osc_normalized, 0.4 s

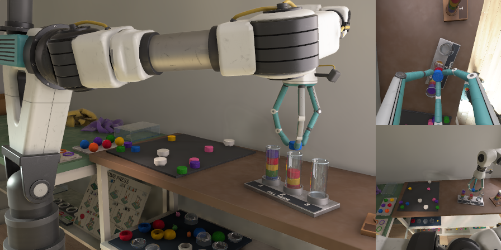R 527 -388 140, 0 0 -100, -95 31 0, 27, tips 0 -20 199, 16 9 200, -18 10 199. Base. Camera -293 -916 388, 64 73 -21, 75 -66 0

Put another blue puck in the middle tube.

[-0.019, -0.010, -0.072, 0.000, 0.000, 0.000, 0.87, 0.000, 0.000, 0.000, 0.000, 0.000, 0.000, 0.000, 0.000, 0.000, 0.000, 0.000, 0.000]
